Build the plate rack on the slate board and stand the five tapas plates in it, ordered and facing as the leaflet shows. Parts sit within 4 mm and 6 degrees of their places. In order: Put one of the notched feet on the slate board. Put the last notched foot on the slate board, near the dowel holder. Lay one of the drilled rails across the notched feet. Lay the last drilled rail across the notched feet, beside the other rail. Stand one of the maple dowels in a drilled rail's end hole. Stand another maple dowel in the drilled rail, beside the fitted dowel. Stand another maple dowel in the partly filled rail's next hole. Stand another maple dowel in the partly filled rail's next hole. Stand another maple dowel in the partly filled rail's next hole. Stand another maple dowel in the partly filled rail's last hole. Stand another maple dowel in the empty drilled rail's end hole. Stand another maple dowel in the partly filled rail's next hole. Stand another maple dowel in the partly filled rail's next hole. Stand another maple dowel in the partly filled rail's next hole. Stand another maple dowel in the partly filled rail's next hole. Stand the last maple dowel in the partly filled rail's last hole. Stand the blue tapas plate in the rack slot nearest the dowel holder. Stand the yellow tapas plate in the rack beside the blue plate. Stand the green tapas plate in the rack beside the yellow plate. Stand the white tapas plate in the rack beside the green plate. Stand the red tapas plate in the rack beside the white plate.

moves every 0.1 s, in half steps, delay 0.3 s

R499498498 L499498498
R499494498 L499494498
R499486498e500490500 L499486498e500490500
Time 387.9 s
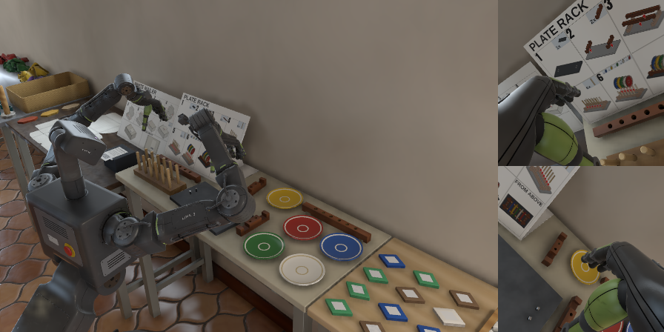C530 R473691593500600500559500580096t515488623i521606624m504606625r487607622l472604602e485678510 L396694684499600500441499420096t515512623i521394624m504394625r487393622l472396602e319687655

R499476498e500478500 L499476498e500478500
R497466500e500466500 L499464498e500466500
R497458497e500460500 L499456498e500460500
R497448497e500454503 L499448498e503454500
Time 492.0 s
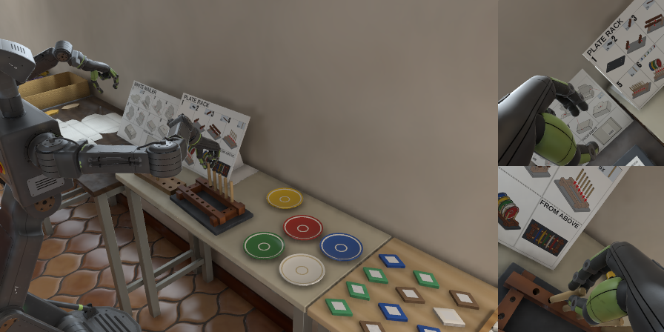C530 R455713627500600500577500564004t515535624i524553625m506555626r490541560l479540554e435655534 L346664709515598508414517452044t515483624i524424626m506424625r490460566l478461559e248651693

R499516498
hold
hold
Rt500504499i500499500m500497498
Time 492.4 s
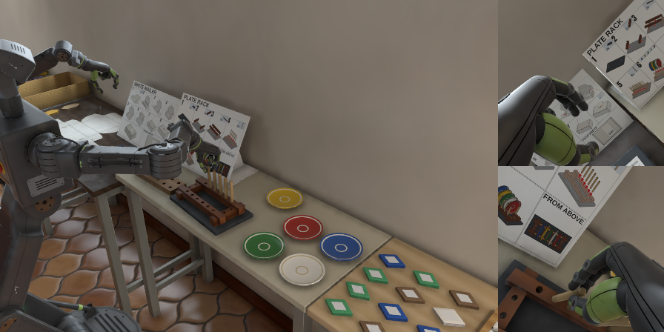C530 R455717627500600500577500564004t515535624i524553625m506555626r490541560l479540554e435657534 L346664709515598508414517452044t515483624i524424626m506424625r490460566l478461559e248651693

hold
Rt500503499i500499500m500498499
Rt500501500m500499500
Rt500499500i500501499m500501500
R500496497t500497500i500503500m500503500
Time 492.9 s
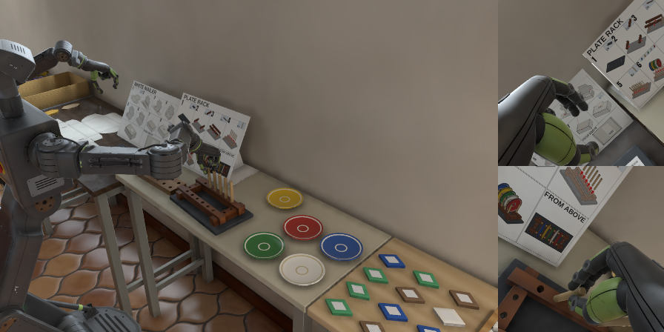C530 R455719627500600500577500564004t515535624i524553626m506555625r490541560l479540554e435657534 L346664709515598508414517452044t515483624i524424626m506424625r490460566l478461559e248651693

Rt500495500i500506500m500505500
Rt500484500i500520500m500518500r500500502l500500502
R499496498t500489500i500517500m500515500r500499503l500498503
R497480497m500510500r500498503
R494462499m500502500r500500502l501499503
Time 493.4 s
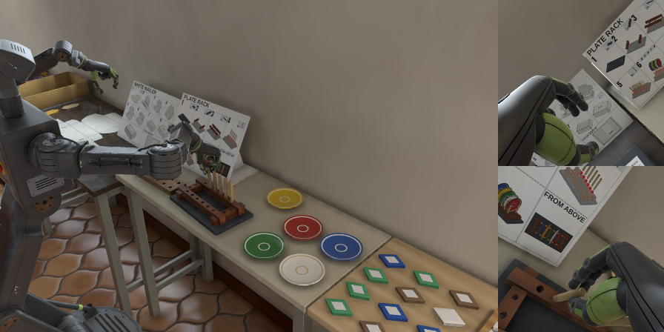C530 R455718627500600500577500564010t515532624i524556625m506558625r490541560l479540554e435657534 L346664709515598508414517452044t515483624i524424626m506424625r490460566l478461559e248651693

R476450509r500500502
R451450519
R429460530r500500502l500500501
R415472539i500499500
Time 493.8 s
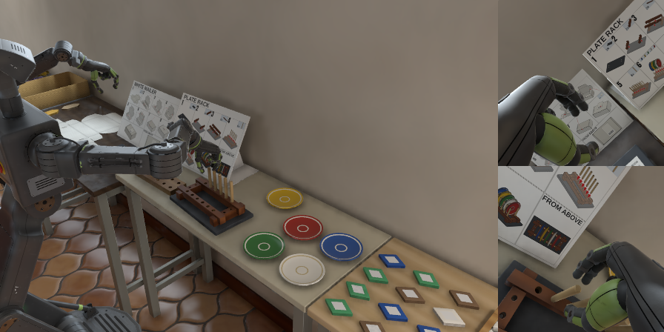C530 R455714627500600501577500564037t515521624i524573625m506573625r490539563l479538557e435656534 L347664709515598508414517452044t515483624i524424626m506424625r490460566l478461559e248651693

R411484543
R408492542e495486572
R408500539498500501500
R408508539
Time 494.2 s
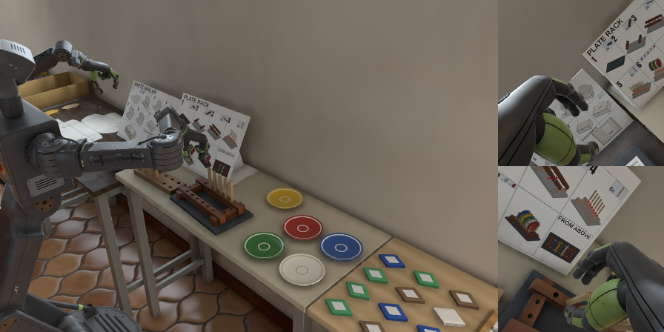C530 R441706634500600501577499564037t515521624i524573625m506572625r491540566l479538559e436652541 L346664709515598508414517452044t515483624i524424626m506424625r490460566l478461559e248651693

R409516541
R411522540
R416528536
R423532535
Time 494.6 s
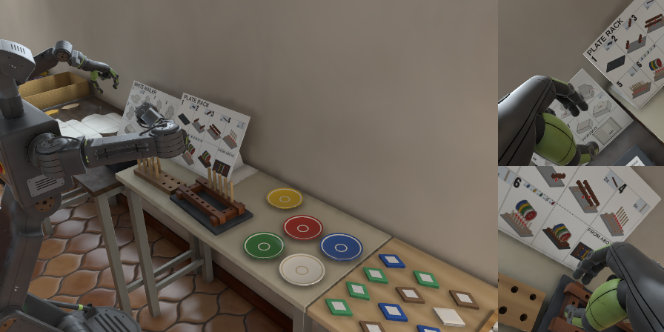C530 R421706644500600500577500564036t515521624i524572625m506572625r491540566l479538559e434651557 L346664709515598508414517452044t515483624i524424626m506424625r490460566l478461559e248651693

R439528527
R459520516
R479510507
hold
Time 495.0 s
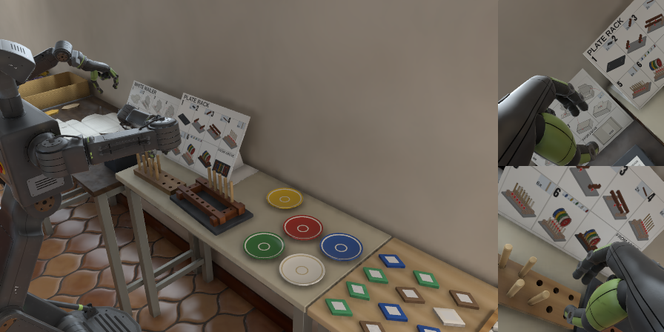C530 R403712653500600500577500564036t515521624i524572625m506572625r491540566l479538559e429654574 L346664709515598508414517452044t515483624i524424626m506424625r490460566l478461559e248651693

hold
hold
R502514496t500505500i500495500m500495500
R502528496
